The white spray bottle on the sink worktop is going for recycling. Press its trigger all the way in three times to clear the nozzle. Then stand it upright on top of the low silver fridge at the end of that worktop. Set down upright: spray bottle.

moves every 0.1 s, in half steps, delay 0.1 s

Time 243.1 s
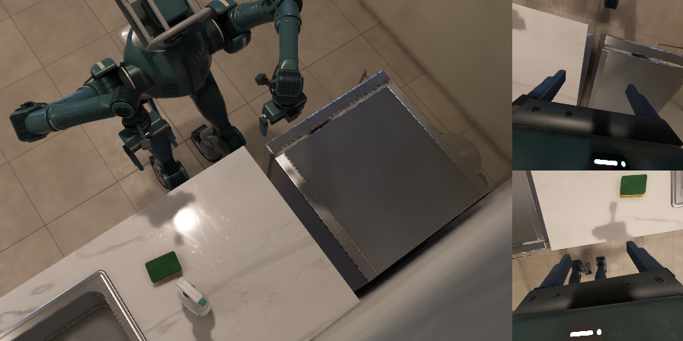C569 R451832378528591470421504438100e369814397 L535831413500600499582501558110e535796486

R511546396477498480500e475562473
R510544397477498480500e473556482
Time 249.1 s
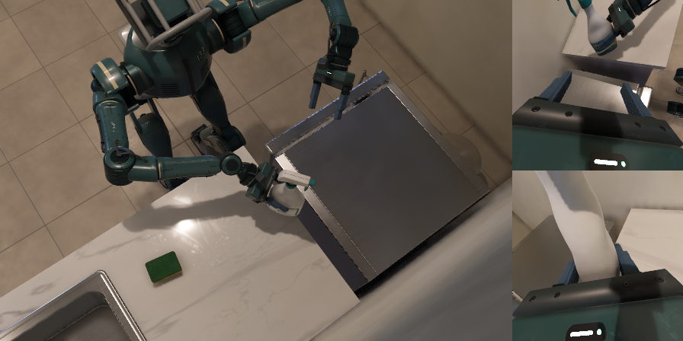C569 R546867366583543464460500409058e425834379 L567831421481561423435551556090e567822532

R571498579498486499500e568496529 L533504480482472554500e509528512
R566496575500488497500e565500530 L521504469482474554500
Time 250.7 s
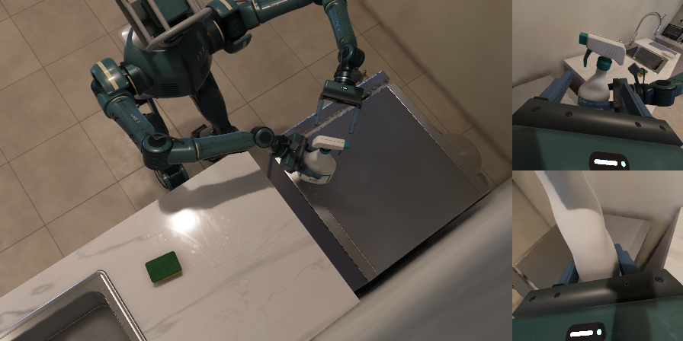C569 R569868391586542472469500405058e449834391 L573832409477526406403500524090e571832533

hold
L493504480499500502500
L490510457
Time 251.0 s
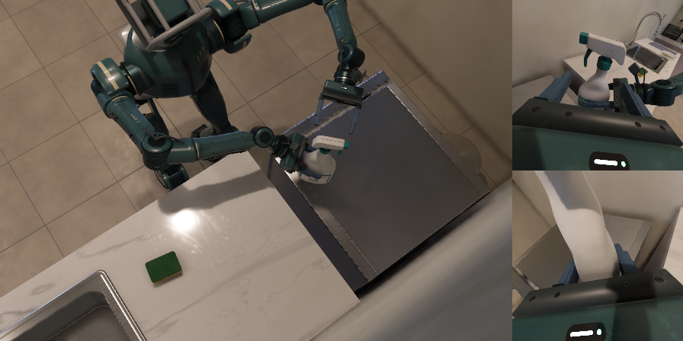C569 R569868391586542472469500405058e449834391 L573832409477526406403500524090e571832533

L488514440
L486514436
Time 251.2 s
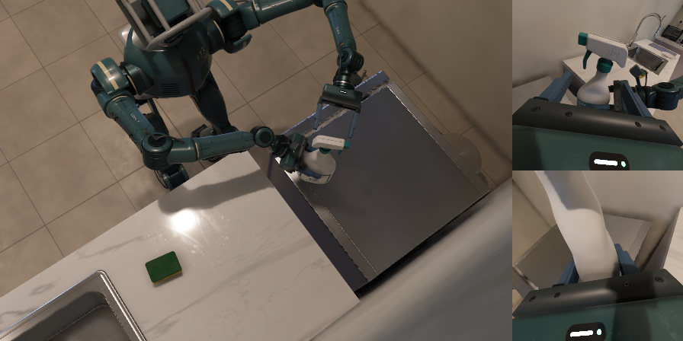C569 R569868391586542472469500405058e449834391 L572834403477526406403499524090e571831526

L485514444
L486514452500500500490
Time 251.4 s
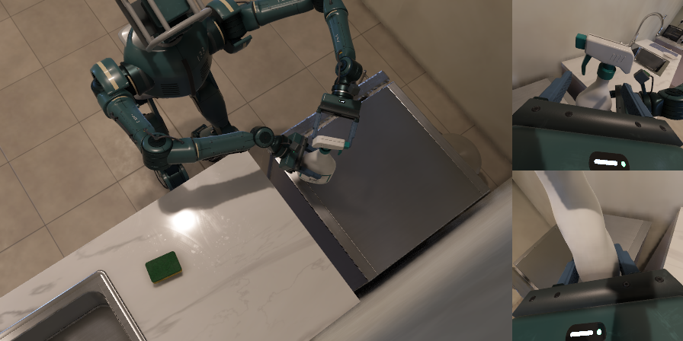C569 R569868391586542472469500405058e449834391 L571835398476526406403499524090e572830523

L489510464
L494506475
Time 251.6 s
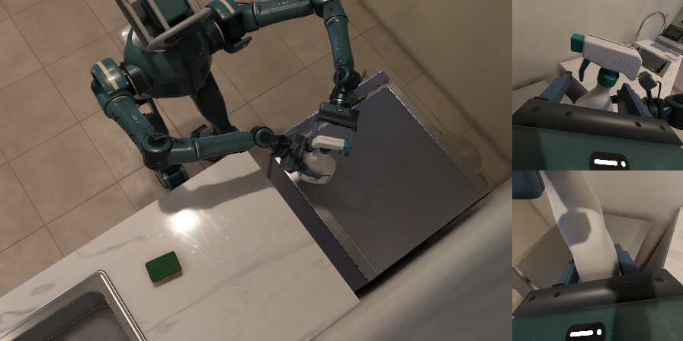C569 R569868391586542472469500405058e449834391 L569837391476526406403499524081e572830516

L496502489
hold
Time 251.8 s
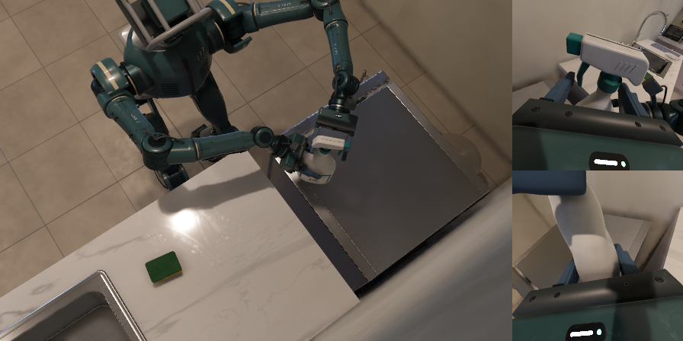C569 R569868391586542472469500405058e449834391 L569837389476526406403499524080e572830515

hold
L500498500500500500460
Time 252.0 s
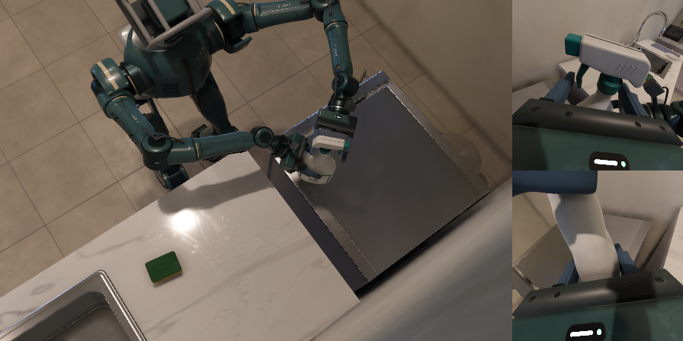C569 R569868391586542472469500405058e449834391 L568837389476526406403499524080e572830515

hold
hold
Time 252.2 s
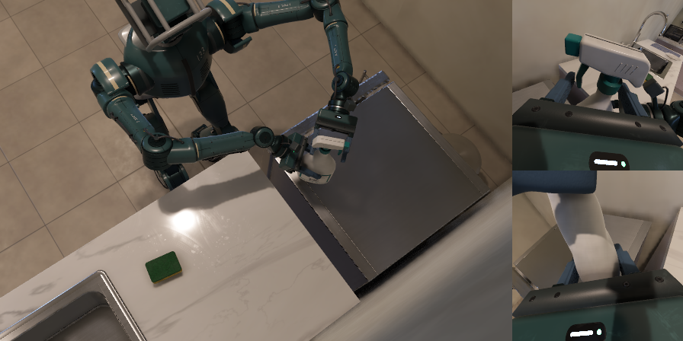C569 R569868391586542472469500405058e449834391 L568837389476526406403499524070e572830514

L499500502
hold
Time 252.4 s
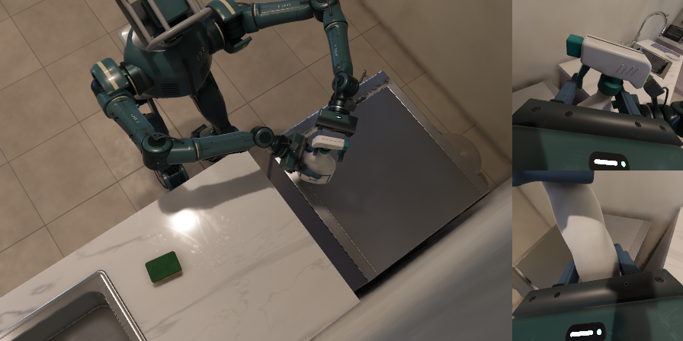C569 R569868391586542472469500405058e449834391 L568837389476526406403499524059e572830514

R497496500
L506498502500498497522
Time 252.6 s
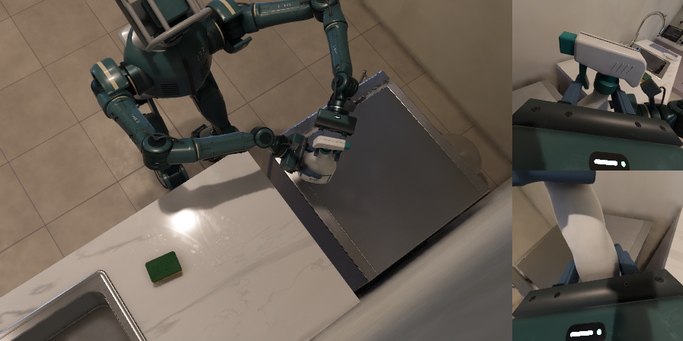C569 R570868391586542473470500405058e449835391 L567837389475526407403498525049e572830514

hold
hold
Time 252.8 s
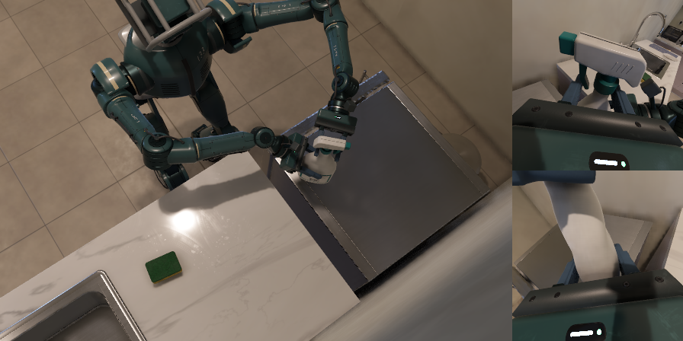C569 R570868391586542473470500405058e450834391 L568837389475526407403498525051e572830514

hold
hold
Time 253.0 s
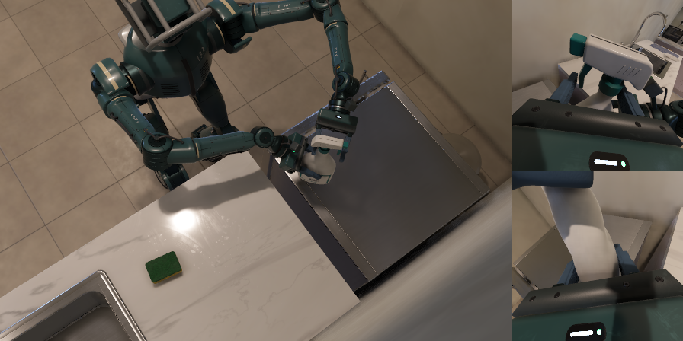C569 R569868391586542472469500405057e449834391 L568837389476526407403498524071e572830514

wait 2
L499500502500500500469
hold
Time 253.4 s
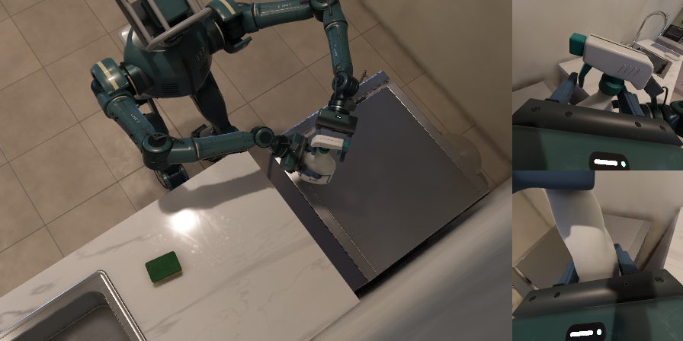C569 R569868391586542472469500405057e449834391 L568837389476526406403499524071e572830514

L500498500
L500498500
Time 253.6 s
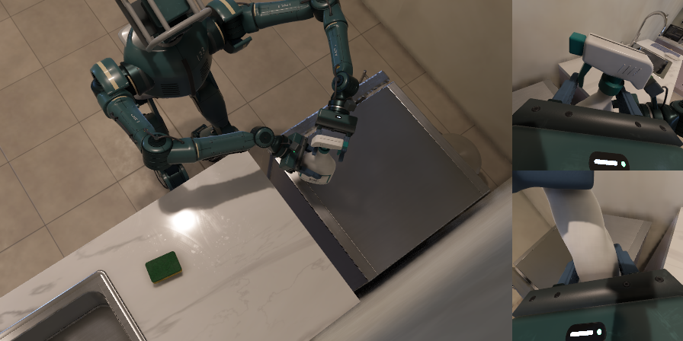C569 R569868391586543472469500405057e449834391 L568837389476526407403499524062e572830515

hold
hold
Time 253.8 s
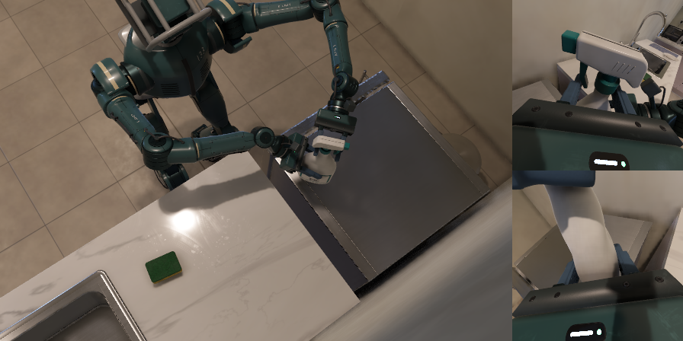C569 R570868391586542472470500405057e450834391 L567837389475526407403498525048e572830514

L506498502498498496523
hold
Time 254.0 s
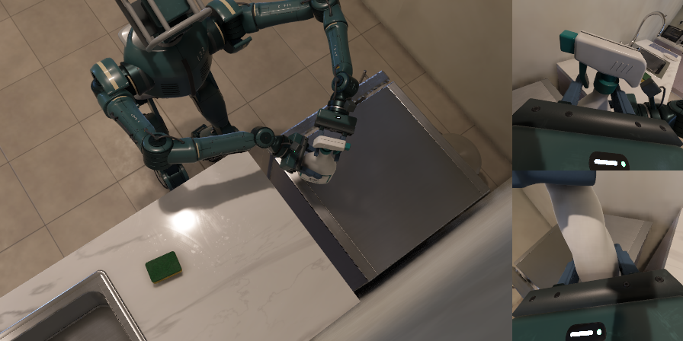C569 R570868391586543472470500405057e450834391 L567837389475526407403497525048e572830514

hold
hold
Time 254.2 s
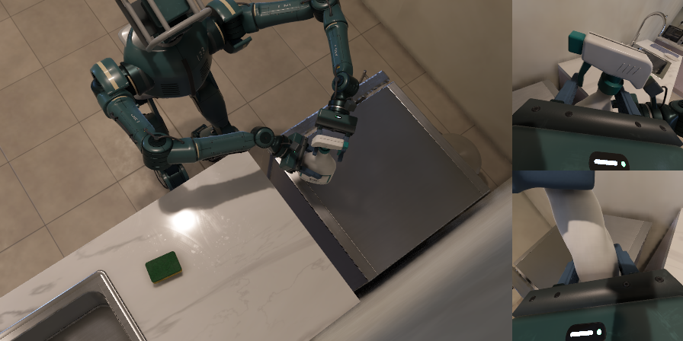C569 R569868391586542472469500405057e449834391 L568837389476526406403499525071e572830515

hold
hold
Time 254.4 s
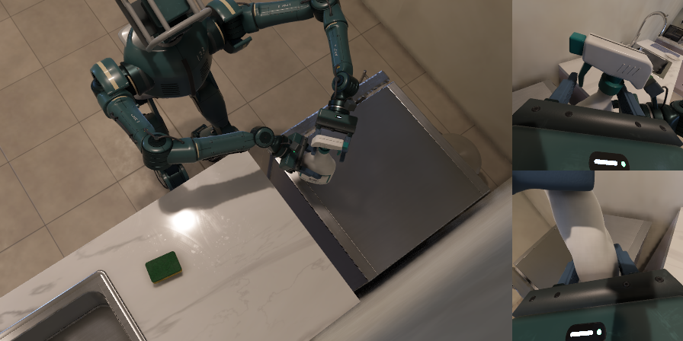C569 R569868391586542472469500405056e449834391 L568837389476526406403499524071e572830515

hold
L498498499500500500469
hold
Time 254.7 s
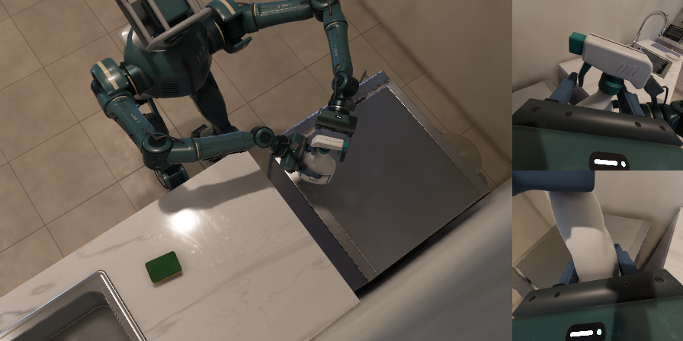C569 R569868391586542472469500405056e449834391 L568837389476526406403499524070e572830514

hold
hold
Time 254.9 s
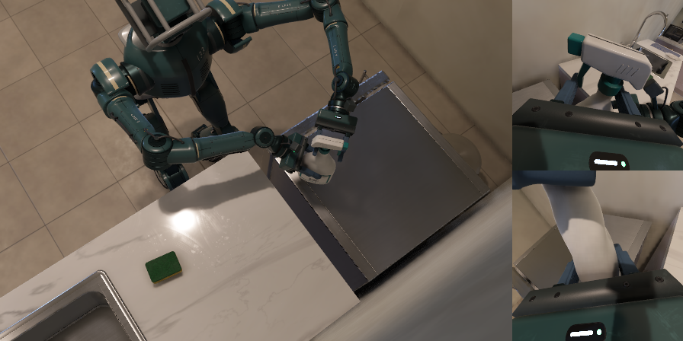C569 R569868391586542472469500405056e449834391 L568837389476526407403499525059e572830514

hold
hold
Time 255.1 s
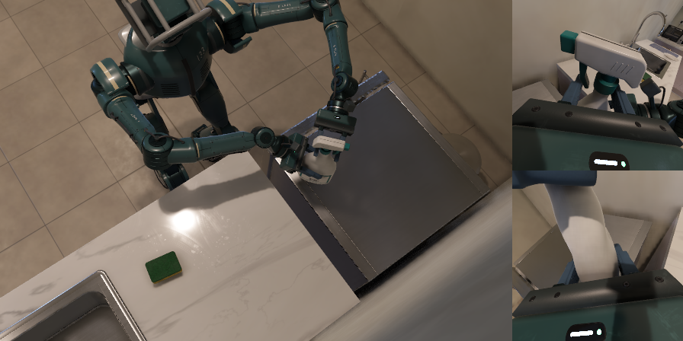C569 R570868391586543472469500405056e450834391 L567837389475526407403498525049e572830514

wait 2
L499500502500500500500
hold
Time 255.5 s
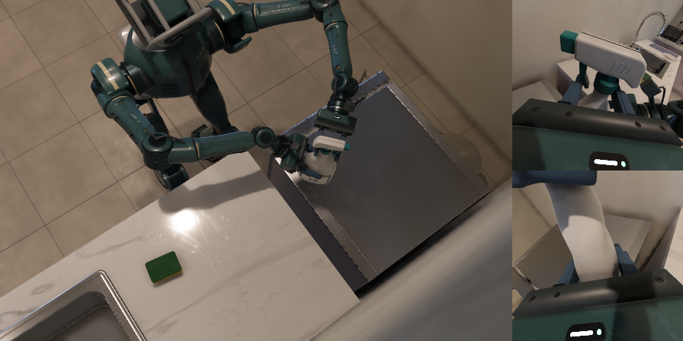C569 R570868391586543472469500405056e450834391 L567837389475526407403497525048e572830514

hold
L502498501500500497490
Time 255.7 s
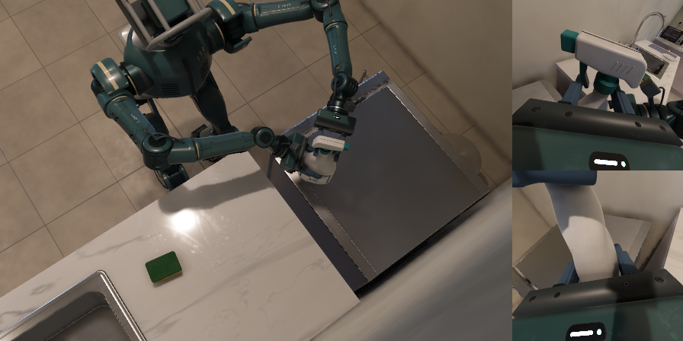C569 R569868391586542472469500405056e449834391 L567837389475526407403497525048e572830514

L499498502500500500500
hold
hold
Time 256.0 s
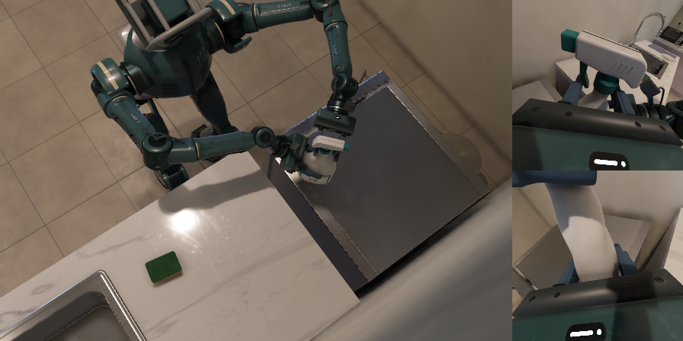C569 R569868391586542472469500405056e449835391 L567837389474526407403496525048e572830514

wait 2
L500500500500500497537
hold
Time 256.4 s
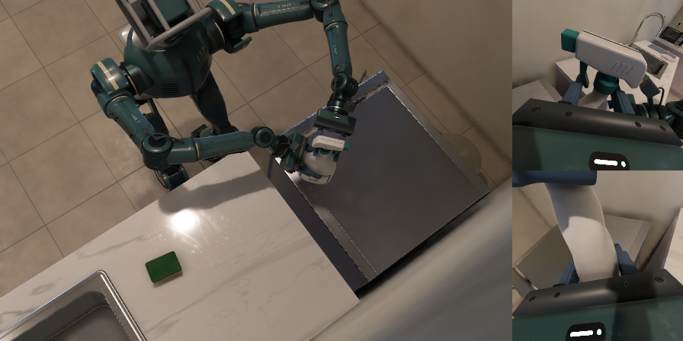C569 R569868391586542472469500405056e449835391 L567837389474526407403496525048e572830514

L497498500
hold
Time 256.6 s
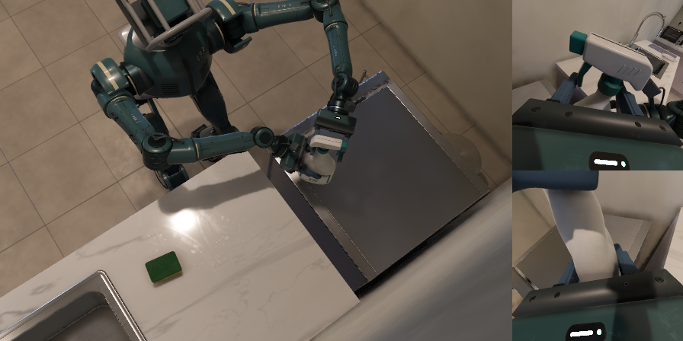C569 R569868391586542472469500405056e449835391 L567837389475526407403497525073e572830514

hold
hold
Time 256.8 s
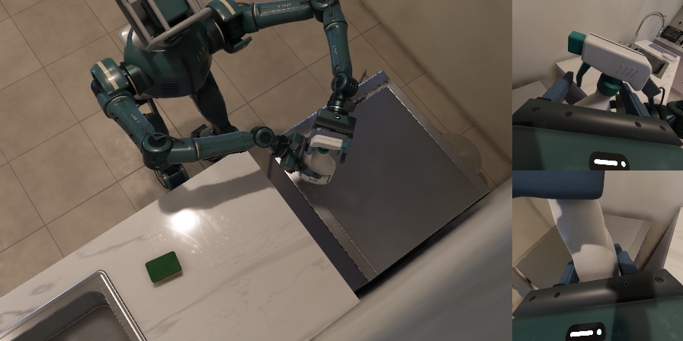C569 R569868391586543472469500405056e449834391 L567837389475526407403497525085e572830514

L504496511498498499500
L514490531498498496500
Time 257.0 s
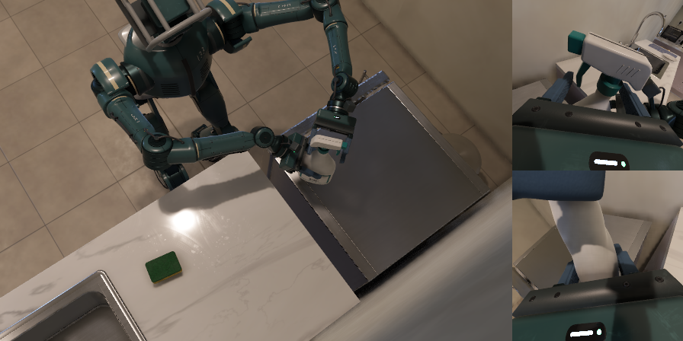C569 R569868391586542472469500405056e449834391 L567837389475526407403497525085e572830514

L522482554
L521478571
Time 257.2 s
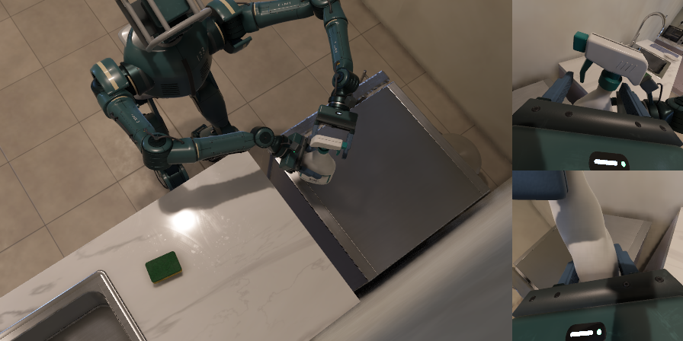C569 R569868391586542472469500405056e449834391 L570835395476526406403499524085e572830520

R502500504 L521476581
R510510510 L520476586
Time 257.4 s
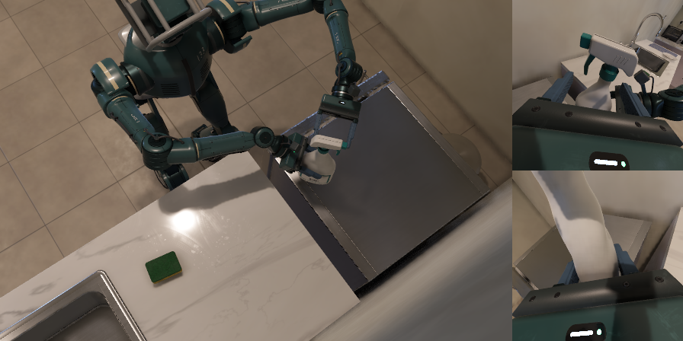C569 R569868391586542472469500405056e449834391 L572834401476526406403499524085e572831524

R519522517 L516480575
R529534525 L514484558500500500500
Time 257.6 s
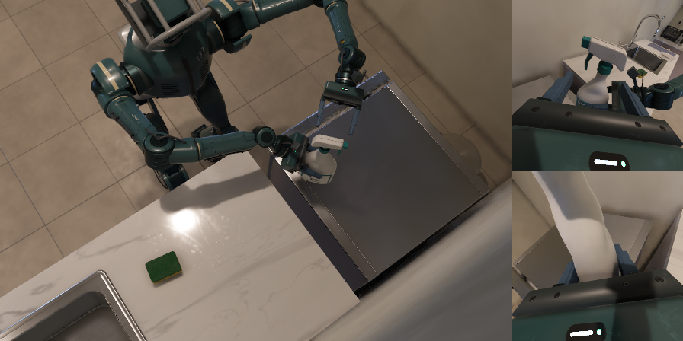C569 R572871393586542472469500405056e452837392 L574831412476526406403499524085e571834535

R535544527 L509488537
R540556533 L504494518
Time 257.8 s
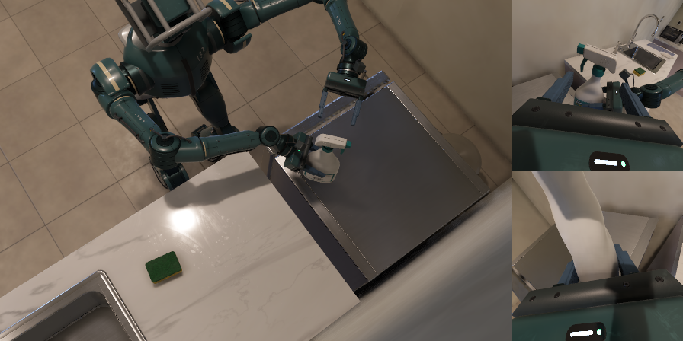C569 R575874395586542472469500405056e454838393 L575830416477526406403499524085e571835537

R537558531
R529554525
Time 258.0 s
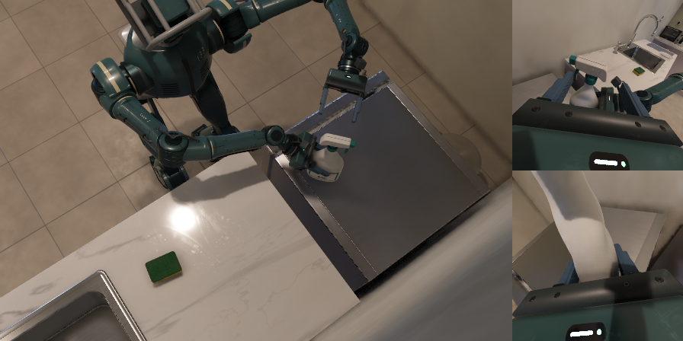C569 R580883399586543472469500405056e461845398 L576830417476526406403499524085e570836538

R519542515
R510534510 L497498500
